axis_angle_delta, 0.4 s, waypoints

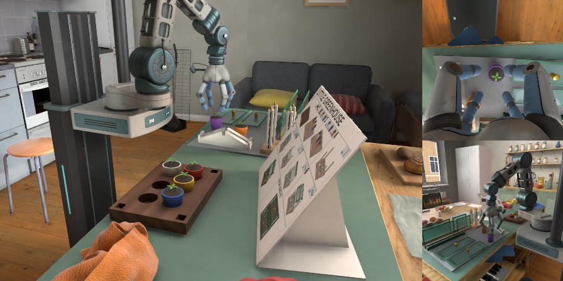R 333 203 909, 0 -1 -100, 67 75 0, 70, tips 0 -44 157, 44 0 157, 0 45 158, -44 0 158. Base. Camera 795 -989 1234, -35 87 -35, 93 38 1

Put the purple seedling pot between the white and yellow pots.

position: -0.2 1.1 -1.3; rotation: 1.00 0.03 0.06 0.5; gripper: 7.0; thumb: 0.0 0.0 0.0; index: 0.0 0.0 0.0; middle: 0.0 0.0 0.0; ring: 0.0 0.0 0.0
base: 0.0 0.0 0.0
